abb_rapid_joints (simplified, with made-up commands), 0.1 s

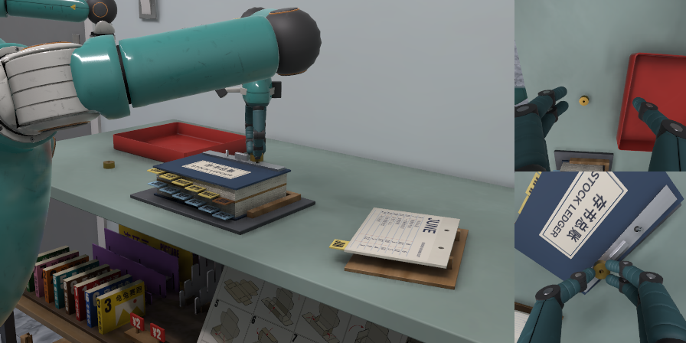R joints 112 60 -77 91 -81 90 -171, 547 -167 104, 0 0 -100, 69 72 0, 14, tips 0 -16 145, 12 15 146, -12 15 145. L joints 121 79 -93 95 -73 85 41, 528 299 123, -1 1 -100, 100 2 -1, 94, tips 0 56 146, 12 -55 147, -12 -55 147. Torso joints 415. Base. Camera -365 -964 406, 72 63 -28, 66 -75 1
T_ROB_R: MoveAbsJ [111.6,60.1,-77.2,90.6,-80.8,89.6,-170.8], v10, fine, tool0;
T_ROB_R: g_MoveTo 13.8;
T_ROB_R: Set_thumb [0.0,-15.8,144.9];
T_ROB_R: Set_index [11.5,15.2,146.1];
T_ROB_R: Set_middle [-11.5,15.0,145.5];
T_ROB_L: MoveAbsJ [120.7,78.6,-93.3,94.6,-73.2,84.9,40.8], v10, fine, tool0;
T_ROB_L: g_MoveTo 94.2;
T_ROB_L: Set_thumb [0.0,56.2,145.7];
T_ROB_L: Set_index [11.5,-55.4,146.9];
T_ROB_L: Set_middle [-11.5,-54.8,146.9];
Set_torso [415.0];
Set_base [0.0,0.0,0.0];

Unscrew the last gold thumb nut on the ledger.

T_ROB_R: MoveAbsJ [111.8,60.3,-77.1,90.6,-80.5,90.1,-171.0], v20, fine, tool0;
T_ROB_R: g_MoveTo 0.0;
T_ROB_R: Set_thumb [0.0,-12.8,143.9];
T_ROB_R: Set_index [11.5,11.9,144.5];
T_ROB_R: Set_middle [-11.5,14.0,145.5];
T_ROB_L: g_MoveTo 95.2;
T_ROB_L: Set_thumb [0.0,56.5,145.7];
T_ROB_L: Set_index [11.5,-55.8,146.8];
T_ROB_L: Set_middle [-11.5,-55.2,146.8];
